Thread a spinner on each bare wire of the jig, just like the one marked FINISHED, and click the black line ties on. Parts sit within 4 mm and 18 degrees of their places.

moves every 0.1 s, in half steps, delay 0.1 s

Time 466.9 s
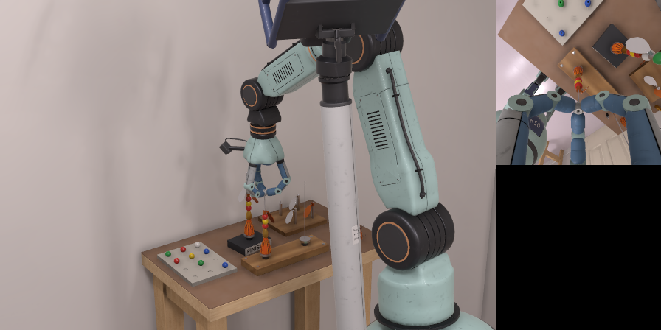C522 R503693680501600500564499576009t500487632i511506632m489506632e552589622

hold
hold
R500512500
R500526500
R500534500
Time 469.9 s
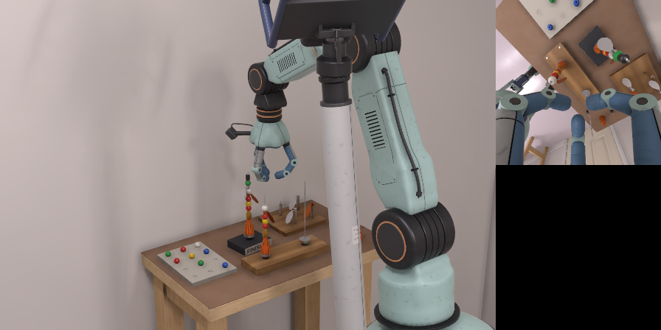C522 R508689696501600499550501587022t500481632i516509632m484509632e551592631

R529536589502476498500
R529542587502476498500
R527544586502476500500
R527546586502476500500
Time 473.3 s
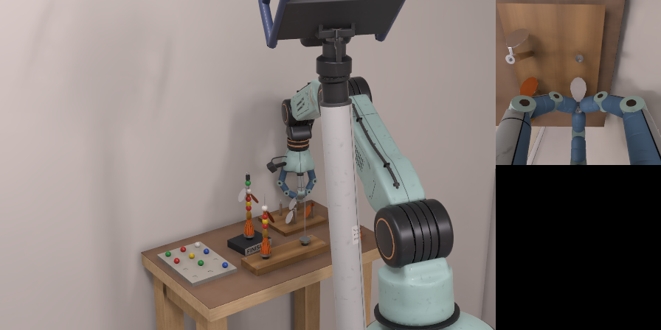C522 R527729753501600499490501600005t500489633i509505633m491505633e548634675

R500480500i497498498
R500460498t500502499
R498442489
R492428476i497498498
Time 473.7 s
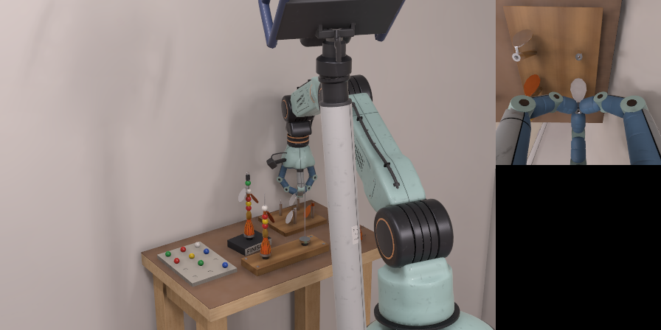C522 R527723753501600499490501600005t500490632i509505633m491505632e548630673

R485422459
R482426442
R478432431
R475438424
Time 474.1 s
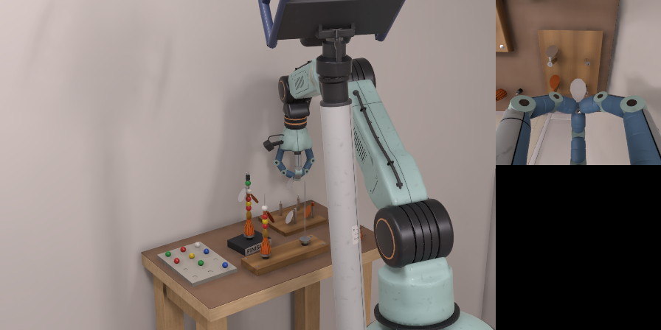C522 R523707743501600500490500600005t500490632i509505633m491505632e548615662

R474446420
R474450418
R473454416
R473456416498502500500
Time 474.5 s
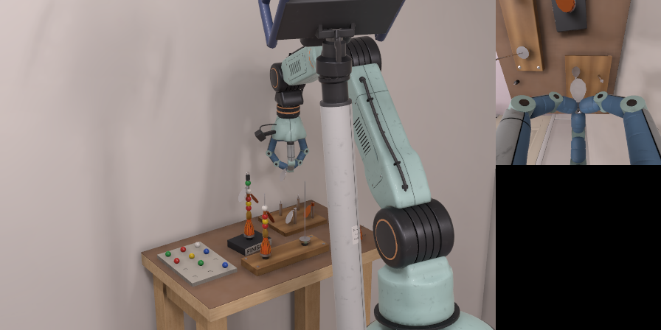C522 R518695726501600500490500600005t500490632i509505633m491505632e549602647

R471460413
R471466413
R472470410i497497497m502499499
R472472408
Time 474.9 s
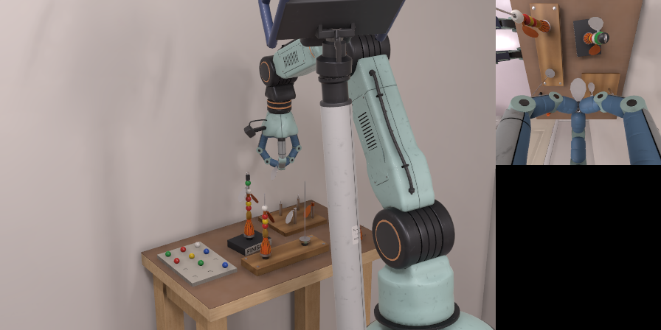C522 R512687707501600500491500600005t500490632i509505633m491505631e551593633

R470480409
R469490411
R474506420
R481520438
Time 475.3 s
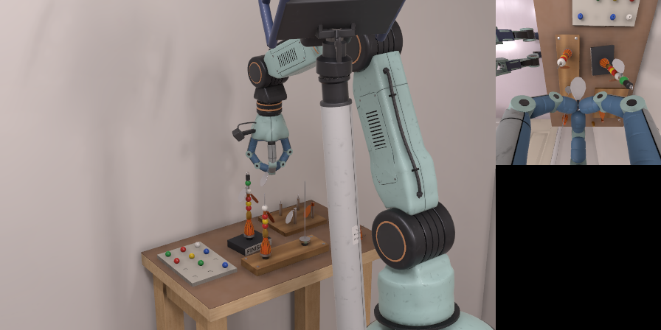C522 R505683687501600500491500600004t500490632i509505632m491505632e554588621

R488526463
R493526482
R497516495
R500506498
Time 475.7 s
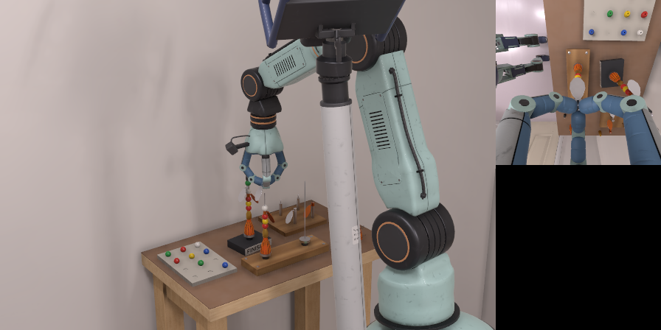C522 R503689680501600500491500600004t500490632i509505632m491505632e554588620

hold
hold
R500500502500502502500
R500504502501508506500m501498499
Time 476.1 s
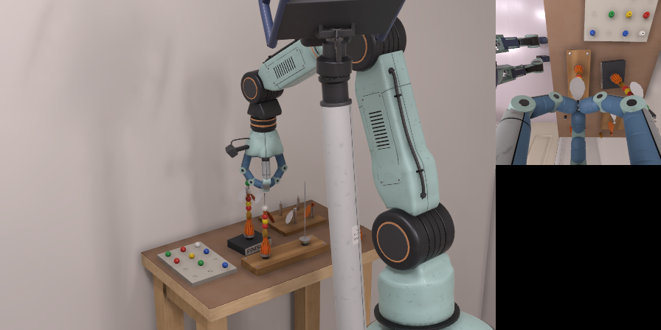C522 R503689680501600499491501600004t500490632i509505632m491505632e554588620

R500508500501512508500
R500510498499510506500
R500510500
R500512500
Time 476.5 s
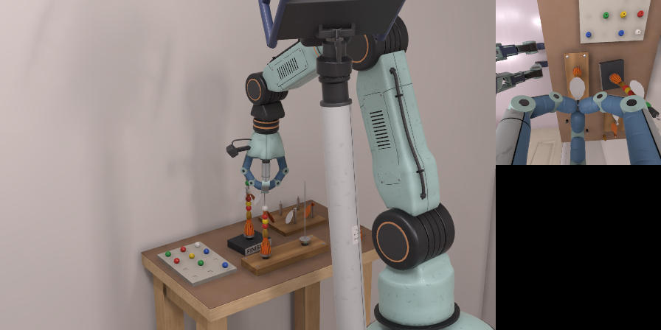C522 R503691680497600499498500600004t500490632i509505632m491504632e554588620

R500512500
R500512500
R500512500
R500512500t500503498i498498499
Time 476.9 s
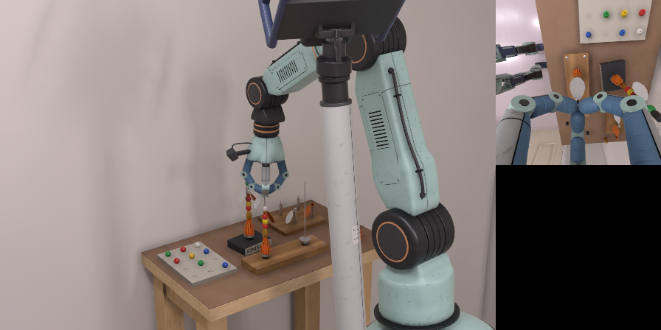C522 R503693680497600499498501600004t500490632i509505632m491504632e554588621

R500510500
R500510500
R500510500t500502499i497499498m503499498
R500512500
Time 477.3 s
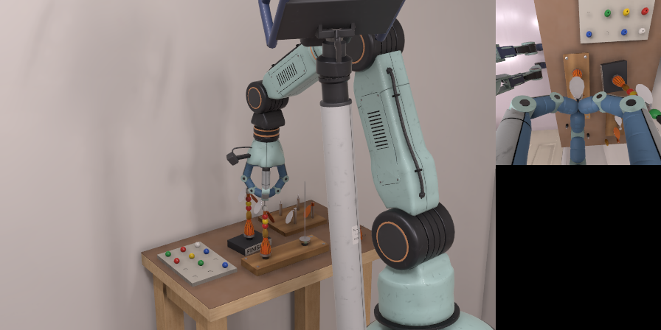C522 R503696680497600499498501600003t500491632i508504632m491504632e553589622

R500512500
R500512500
R500512500
R500510500
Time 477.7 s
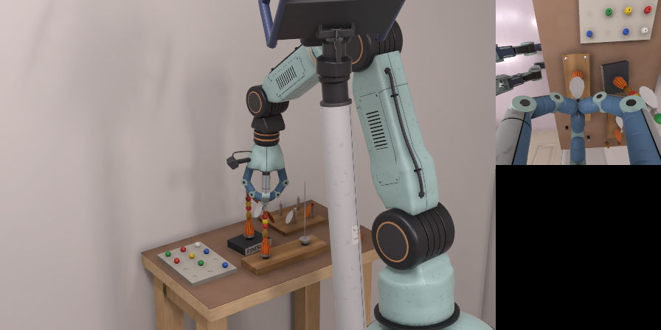C522 R503698680497600499498501600003t500491632i508504632m491504631e552589623

hold
hold
R500500500
hold
hold
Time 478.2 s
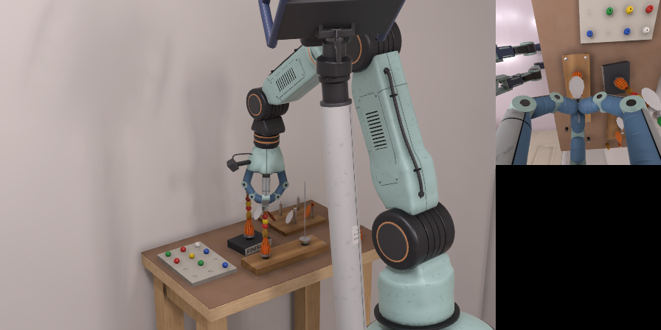C522 R503699680497600499498501600003t500491632i508504632m491504631e552589623

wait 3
Rt500501499i498499499m502499499
Rt500500499i499500500m501500500
Rt500498500i502501500m498501500
Rt500495500i504502500m496502500
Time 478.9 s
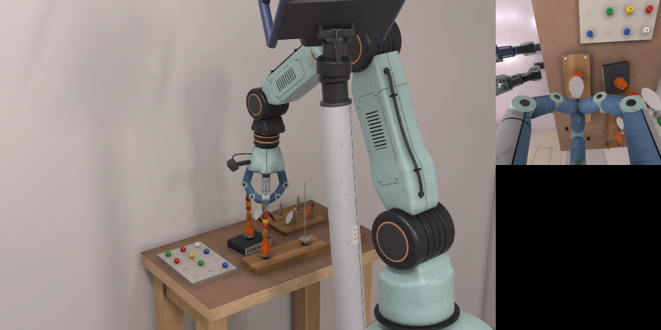C522 R503699680497600499498501600004t500490631i508504632m491504632e552589623

Rt500491501i508505500m493504500
Rm494504501
Ri505503501
hold
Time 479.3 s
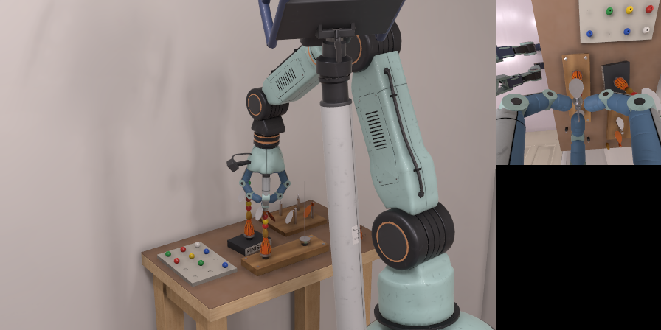C522 R503699680497600499498501600020t500482632i516509632m485508632e552589623

R500488498
R500470498
R490450500
R474438499500498500500
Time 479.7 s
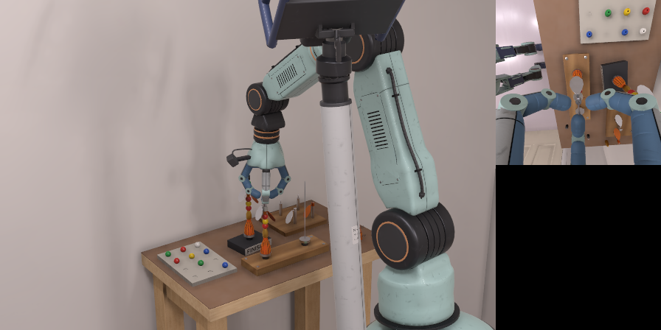C522 R502693680496600499498500600021t500481632i516509633m484509632e554588621

R450460497500496498500
R426510495
R413552497500498498500
R413572497500498498500
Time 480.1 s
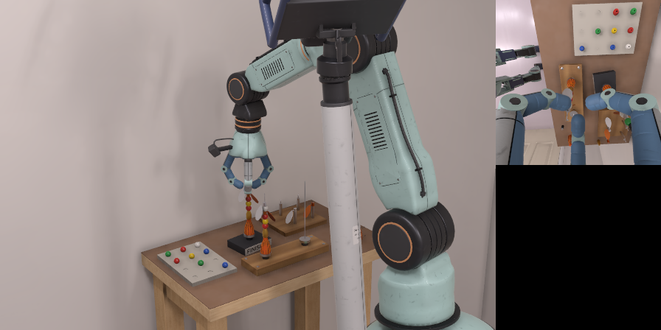C522 R488693679498600500496500600021t500481632i516509633m484509632e546592625

R424580494500496498500
R430584495
R436590496500498500500
R442592496500498500500
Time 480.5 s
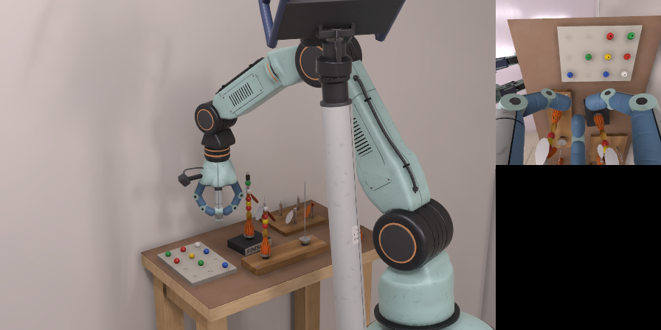C522 R473711678500600500494500600021t500481632i516509633m484509632e531601633

R452590495500496500500
R464582498
R478564500502498500500
R490546500
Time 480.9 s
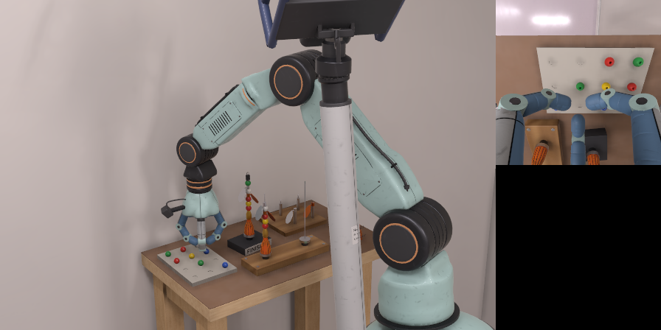C522 R465728677501600500492500600021t500481632i516509633m484509632e521611638

R496528499
hold
hold
hold
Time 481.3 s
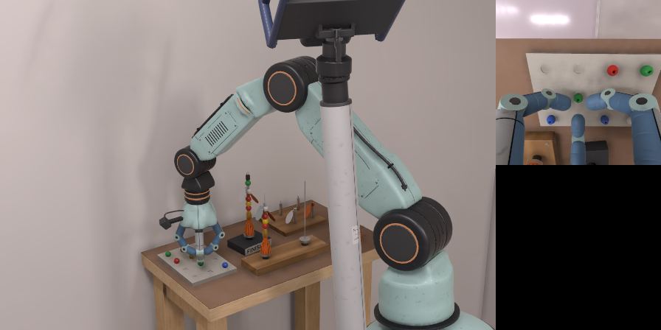C522 R464732677501600500491500600021t500481632i516509633m484509632e519613639

R500516500
R500530500
R500530500
R500520502
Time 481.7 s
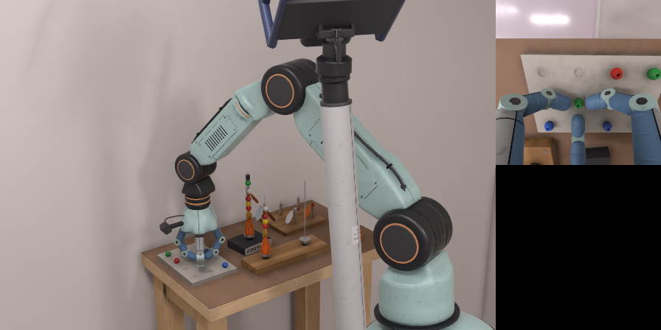C522 R464736677501600500492500600021t500481632i516509633m484509632e518615640

R500512500
hold
hold
Rt500505500i496498500m504498500
hold
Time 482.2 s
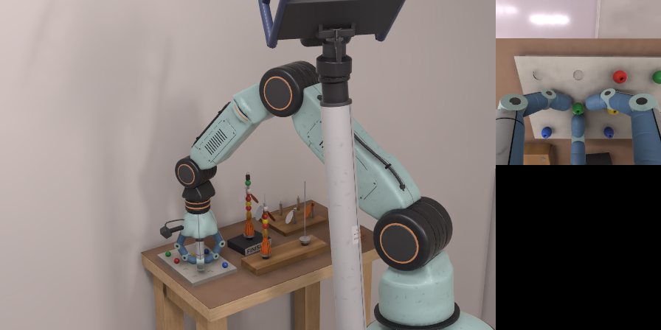C522 R464738677501600500492500600021t500482632i516509632m484509632e517616640

Rt500505500i496498500m504498500
Rt500504500i496498500m504498500
Rt500504500i496498500m504498500
Rt500499500i499500500m501500500
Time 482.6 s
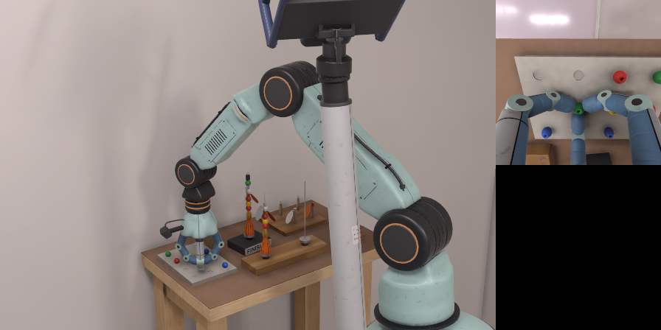C522 R464738677501600500492500600010t500488633i512507633m488507633e517616640

Rt500501498i497498497m503498497
Rt500502497i496497496m504498496
R500498500t500504498m505497497
R502480500t500503499i496498498m504498498
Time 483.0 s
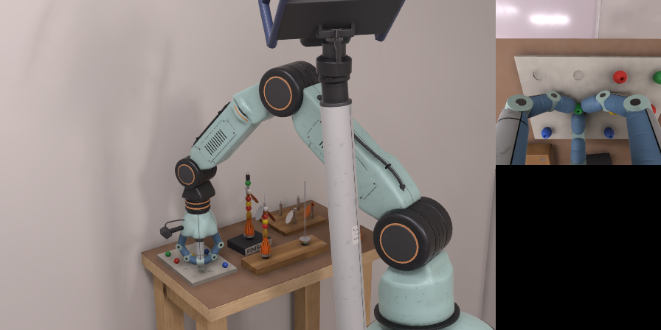C522 R464738677501600500492500600010t500487632i511506632m489506632e517616640

R504460501
R510440500
R520424502
R534414502
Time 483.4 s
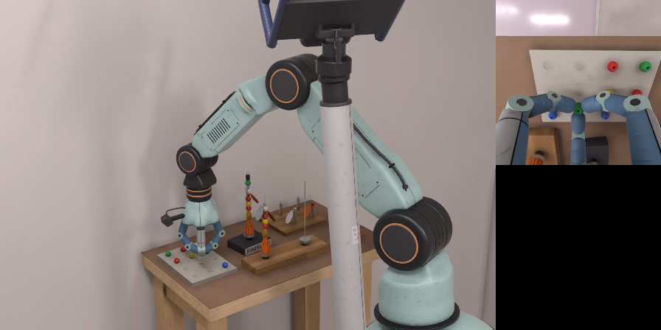C522 R466725677501600500492500600009t500488632i511507632m489506632e523609637

R544414504
R554414504
R558418504
R564422504
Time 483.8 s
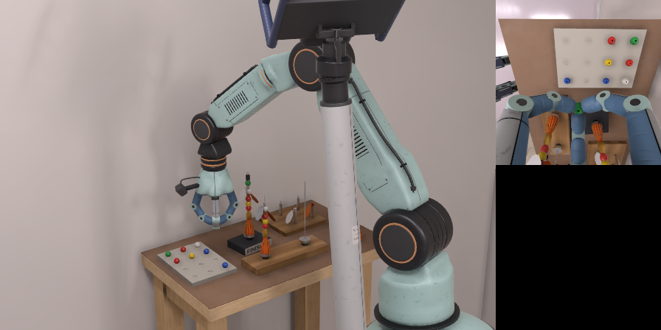C522 R477707678500600500492500600009t500488632i511507632m489506632e535598631

R568426504
R572428505
R574434505
R570448505
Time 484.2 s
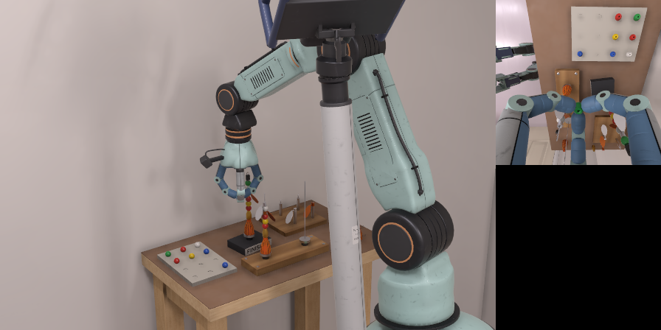C522 R493691679500600500491500600009t500488632i511507632m489506632e548590623

R562466505
R544488504
R526506503
R512510500
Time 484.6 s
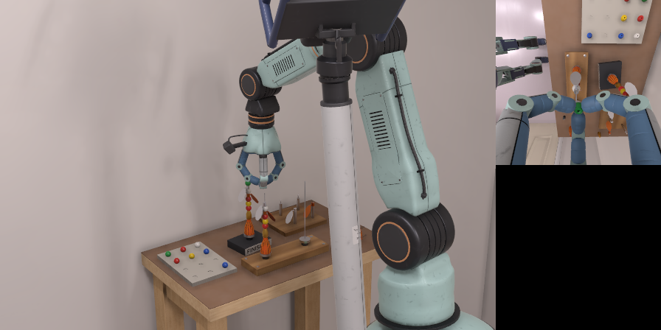C522 R503688680500600500492500600009t500488632i511507632m489506632e554588620

hold
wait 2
R498502500
R500508500
R500510500
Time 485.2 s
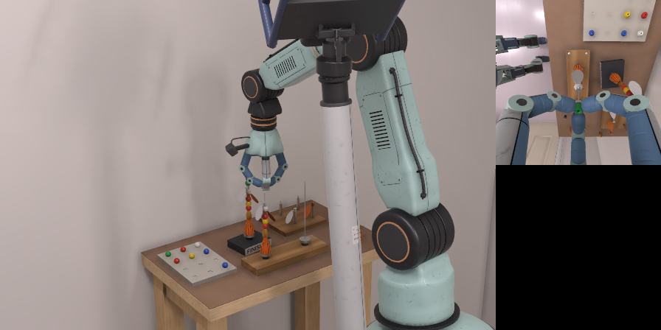C522 R503689680501600500492500600009t500488632i511507632m489506632e554588620

R500512500
R500512500
R500512500
R500510500
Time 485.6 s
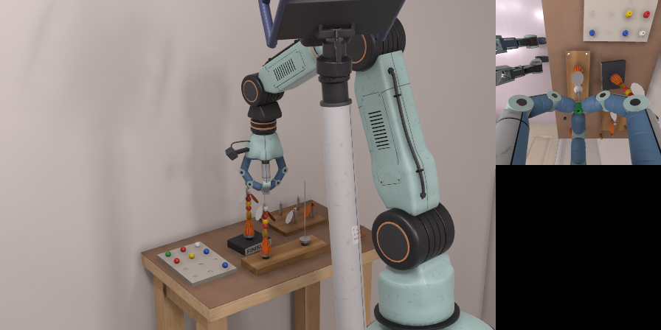C522 R503691680501600500492500600009t500488632i511507632m489506632e553588621

R500510500
R500512500
R500512500
R500512500
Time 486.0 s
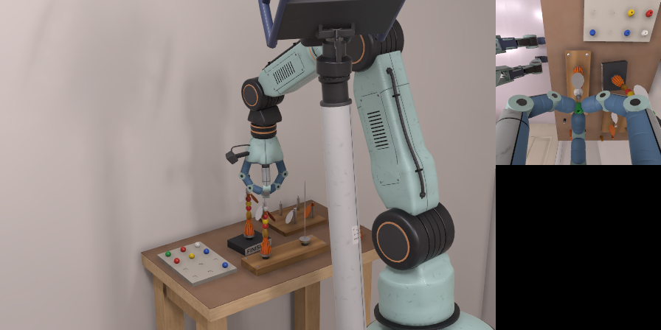C522 R503694680501600500492500600009t500488632i511507632m489506632e553589622

R500512500
R500512500
R500510500
R500510500i496497497m503497498
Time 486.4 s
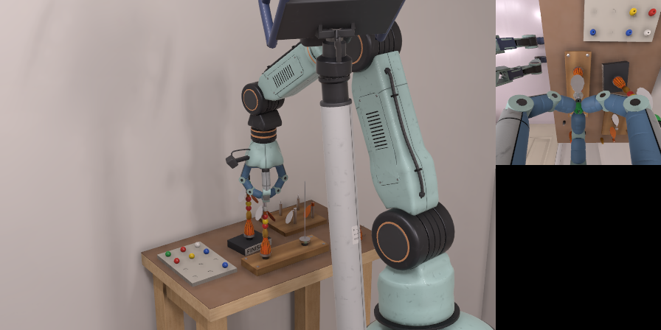C522 R503696680501600500492500600009t500488632i511507632m489506632e552589622

hold
hold
hold
Rt500502499i498498499m502498499
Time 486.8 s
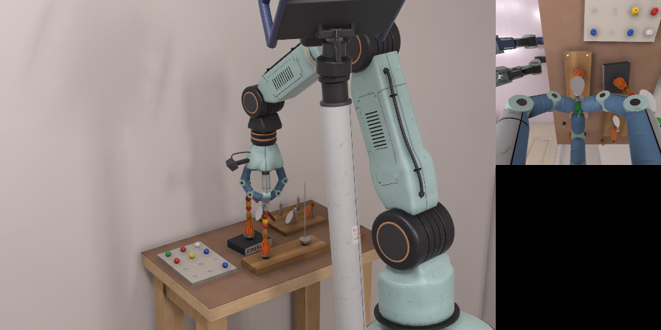C522 R503697680501600500492500600009t500488632i511506632m489506632e552589623

Rt500501500i499500500m501500500
Rt500498500i501501500m499501500
Rt500496500i503502500m497502500
Rt500493500i506503499m494503499
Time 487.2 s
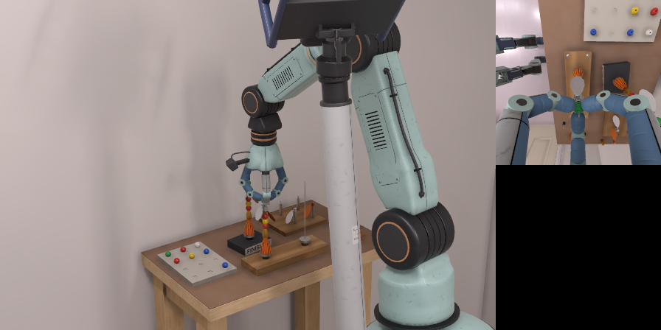C522 R503697680501600500492500600012t500486633i512507633m488507633e552589623

Rt500490500i509505500m491505500
Rt500493500i507504500m493504500
hold
hold
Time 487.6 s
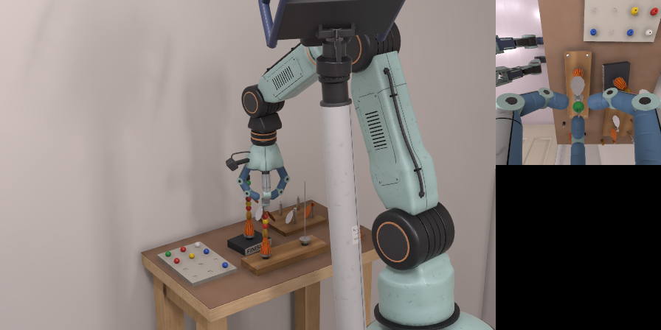C522 R503697680501600500492500600030t500477632i520512632m480511632e552589623

hold
R502494500
R502476500
R509460506
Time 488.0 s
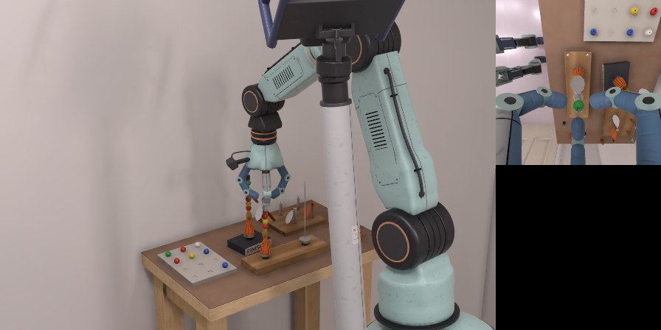C522 R503695680501600500492500600032t500476632i521512632m479511632e552589622

R535454521
R563458536
R581468545
R588480551
